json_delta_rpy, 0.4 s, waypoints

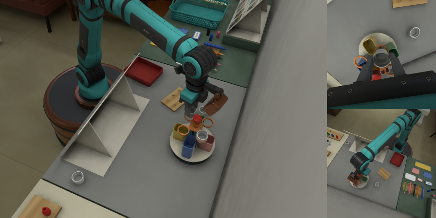R 794 -126 186, 0 0 -100, 3 100 0, 39. Base. Camera 1049 -690 932, -35 52 -78, 81 58 3

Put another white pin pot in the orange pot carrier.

{"arm": {"position": {"x": -0.2, "y": -0.9, "z": -25.4}, "grip": 0.26}}
